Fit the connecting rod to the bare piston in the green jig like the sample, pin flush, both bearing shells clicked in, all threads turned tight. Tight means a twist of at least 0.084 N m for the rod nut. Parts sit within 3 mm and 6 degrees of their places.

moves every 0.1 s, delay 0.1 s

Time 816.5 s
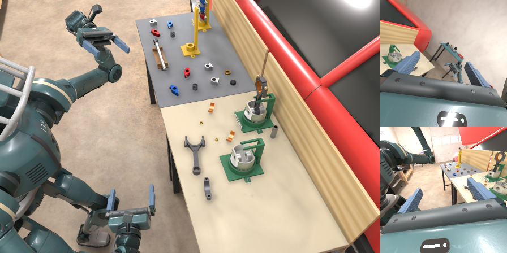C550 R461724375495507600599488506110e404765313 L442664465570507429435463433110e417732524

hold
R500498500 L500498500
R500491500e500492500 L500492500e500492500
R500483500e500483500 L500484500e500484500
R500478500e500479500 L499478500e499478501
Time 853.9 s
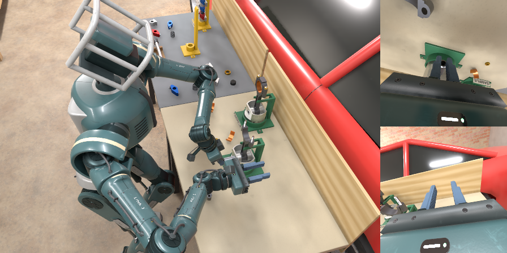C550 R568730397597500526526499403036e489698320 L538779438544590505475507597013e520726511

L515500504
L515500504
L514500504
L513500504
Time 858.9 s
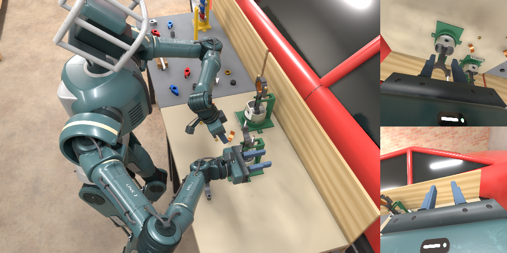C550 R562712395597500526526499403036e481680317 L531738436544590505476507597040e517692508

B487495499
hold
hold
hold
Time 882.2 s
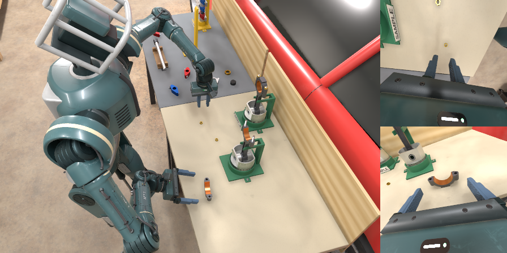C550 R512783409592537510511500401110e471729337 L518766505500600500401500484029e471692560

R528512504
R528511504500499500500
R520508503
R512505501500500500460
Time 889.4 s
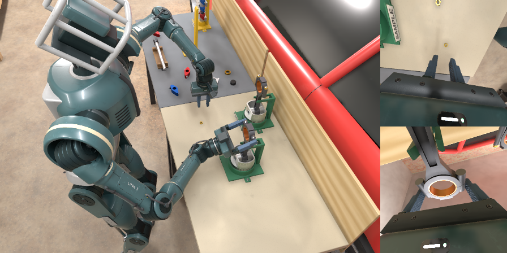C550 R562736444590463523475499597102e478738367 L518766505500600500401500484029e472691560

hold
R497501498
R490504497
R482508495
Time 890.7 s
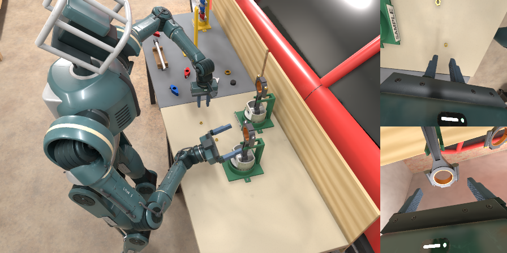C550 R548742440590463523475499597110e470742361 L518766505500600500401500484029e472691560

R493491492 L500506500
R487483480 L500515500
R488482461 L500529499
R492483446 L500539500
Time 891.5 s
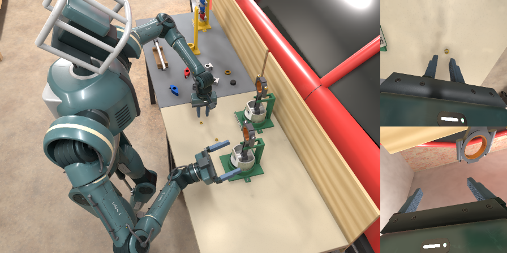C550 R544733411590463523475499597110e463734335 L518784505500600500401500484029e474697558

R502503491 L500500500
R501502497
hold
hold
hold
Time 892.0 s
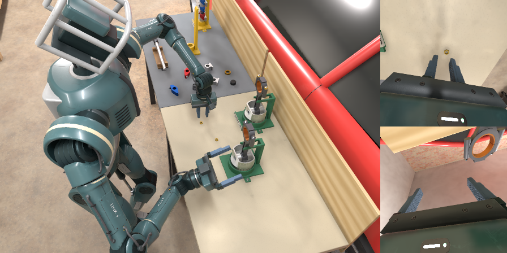C550 R544734408590463523475499597110e462732332 L518784504500600500401500484029e475697557

L496502499500483500500
L493505498500469500500
L495509499500478500500
L498512500
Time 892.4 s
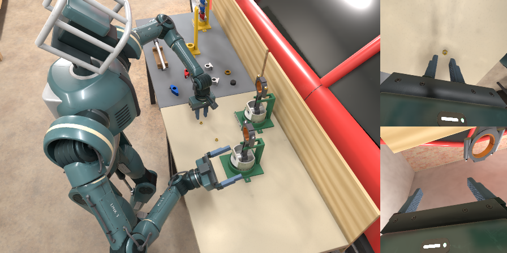C550 R544734408590463523475499597110e462732332 L516786504500600499410500457029e474699557

L500517500
L500519500
L500516500
L500511500500500500471
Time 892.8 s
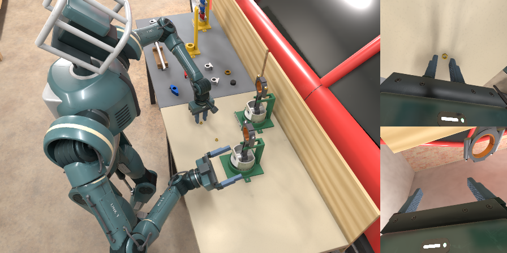C550 R544734408590463523475499597110e462732332 L516793504500600499410499456029e475701556

L500505500
hold
hold
hold
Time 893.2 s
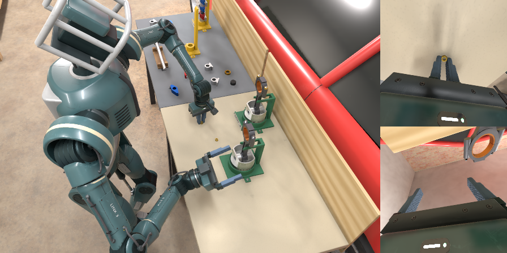C550 R544734408590463523475499597110e462732332 L517794504500600500410500456012e475702555

L499502500500500500500
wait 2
L501490497
L504476493500499500500
L512461485500495500500
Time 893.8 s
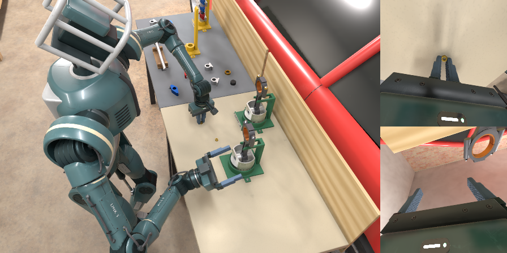C550 R544734408590463523475499597110e462732332 L517791503500600500410500456012e475701556

L517453478500491500500
L521450473500487500500e521490490
L522451472500484501500
L523452471500483501500
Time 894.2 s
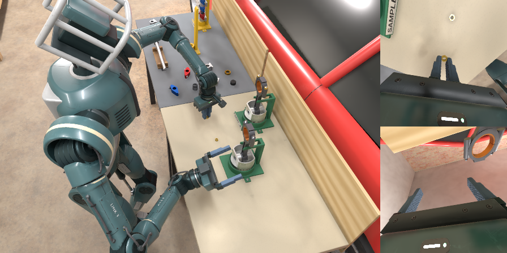C550 R544734408590463523475499597110e462732332 L525770493500600500419500442012e483697552

L524453469500483500500
L525454468500483500500
L525456468499484500500
L525456468499484500500
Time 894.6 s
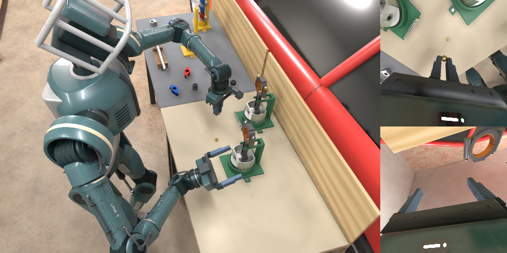C550 R544734408590463523475499597110e462732332 L534752481500600500434500425012e493695544

L525457467500483500500
L527459466500483500500
L527463466500485500500
L525470469500490500500
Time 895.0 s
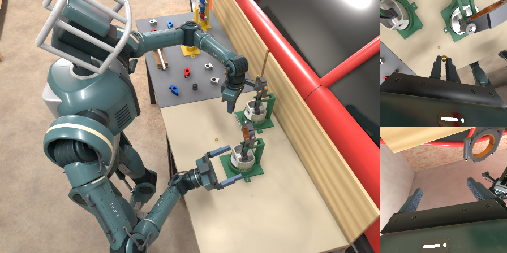C550 R544734408590463523475499597110e462732332 L547731465500600500458500409012e508687525

L521479473500494500500
L515493481
L508504490
L504505496
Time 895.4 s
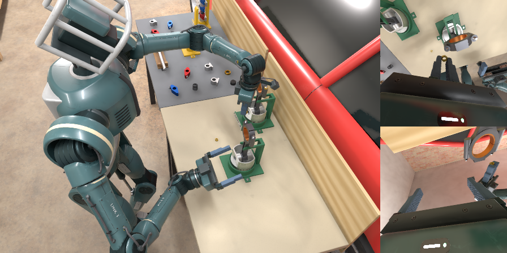C550 R544734408590463523475499597110e462732332 L555723455500600500466500406012e512684515

L501502499
hold
hold
hold
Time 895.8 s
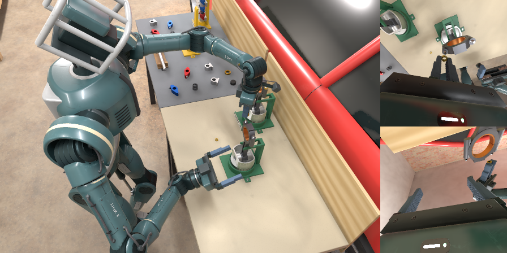C550 R544734408590463523475499597110e462732332 L555725454500600500466500406012e513684514

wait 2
L501508498
L501515497
L500515498
L500510500500504500500
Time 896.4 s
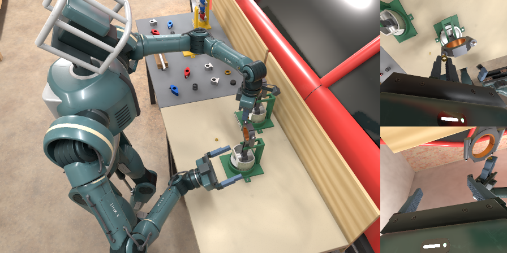C550 R544734408590463523475499597110e462732332 L556729453500600500466500406012e513686514

L501507501499522500500
L501505502499541500500
L501503502500549499500
L502502502500551499500
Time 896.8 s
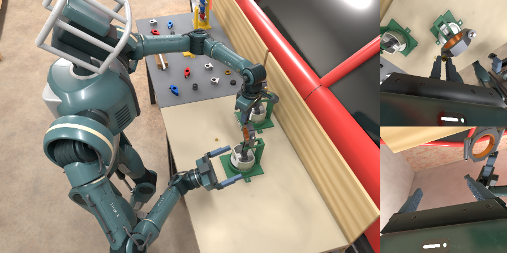C550 R544734408590463523475499597110e462732332 L556732453500600500423500436012e512687514

L503502501499551499500
L503502501499551499500
L503502500500551499500
L503501499500552499500
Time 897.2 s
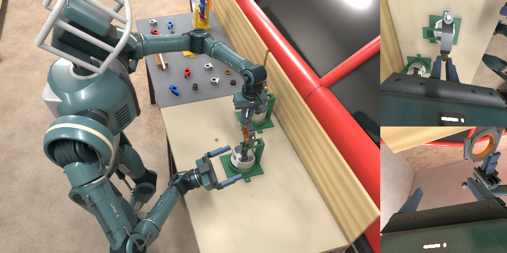C550 R544734408590463523475499597110e462732332 L557733454500600500400500508012e513686514

L502502499500551500500
L502502498500548500500
L501502499500530499500
hold
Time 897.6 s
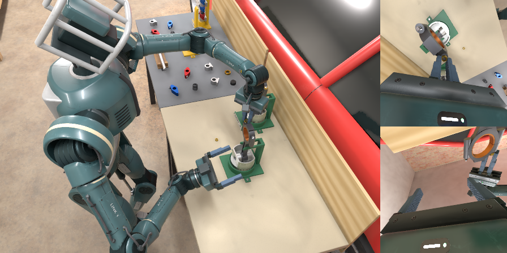C550 R544734408590463523475499597110e462732332 L558733453500600500425500567012e513685513

hold
hold
L499500499500477501510
L497499499500454501505
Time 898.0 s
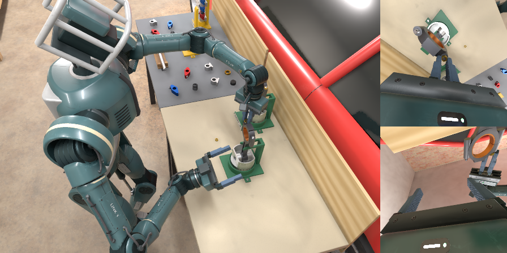C550 R544734408590463523475499597110e462732332 L558733453500600500418500557015e513685513

L497498499500445500500
L498498500500445500500
L498500500500446501500
L499500500500445501500
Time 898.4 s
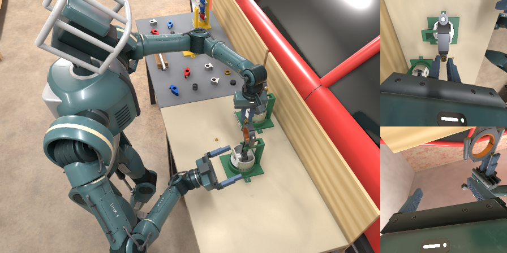C550 R544734408590463523475499597110e462732332 L557732453500600500402500478017e513686514

L499500499501445501500
L498500499501445501500
L499500499501446500500
L500500499500453500493
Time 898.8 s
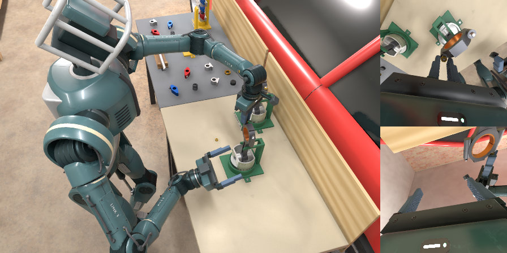C550 R544734408590463523475499597110e462732332 L556732453500600500451500413017e513687514

L500500499500493500500
L500500501500536500500
L501500501500556500495
L502500501499559499500
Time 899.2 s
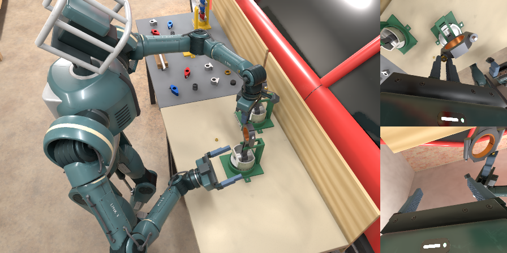C550 R544734408590463523475499597110e462732332 L556732453500600500435500424013e513687514

L502500501499559499495
L502500500499559499504
L502500500500558499500
L502500499500558499500
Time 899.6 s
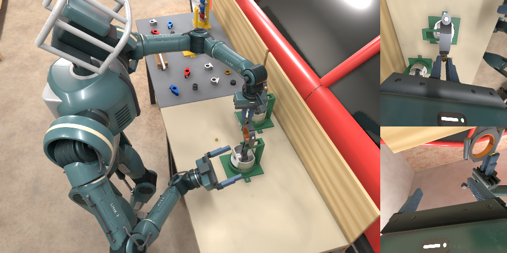C550 R544734408590463523475499597110e462732332 L557732453500600500401500515012e513685514

L502500499500559500500
L501500499499551500510
L500499499499509500505
L499500499500465500500
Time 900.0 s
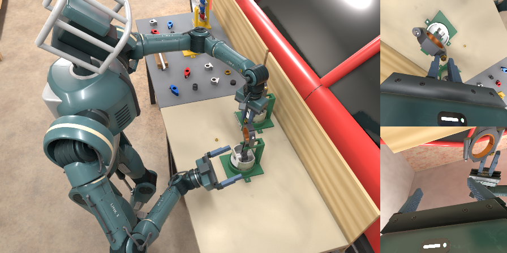C550 R544734408590463523475499597110e462732332 L558732453499600500425500566018e513684513

L499501500501445500500
L498500501501442500500
L498500501500441501500
L498500500500441501500
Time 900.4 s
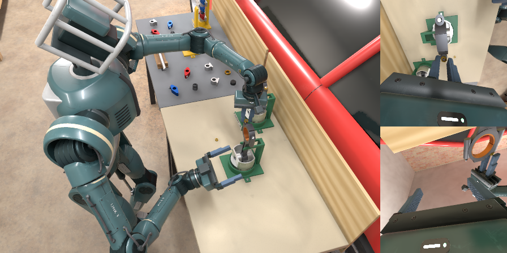C550 R544734408590463523475499597110e462732332 L557732453500600500401500486017e513685514

L498501499501441501500
L498501499501441501500
L499500499500442500500
L499500499500450500493
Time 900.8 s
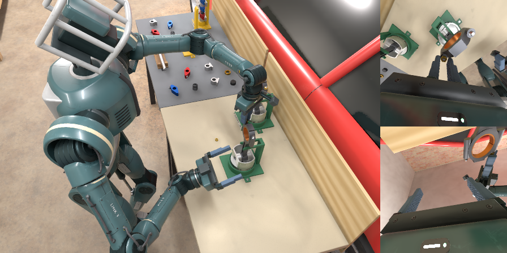C550 R544734408590463523475499597110e462732332 L556732453500600500440500420017e513687514

L500500500500491500500
L501500500500535500500
L502500501500555499495
L502500501499559499500
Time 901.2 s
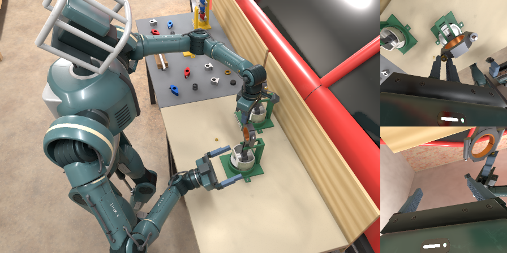C550 R544734408590463523475499597110e462732332 L556732453500600500435500424013e513687514

L502500501499559499500
L502500501500559499500
L502500500500559499495
L502500499500558500504
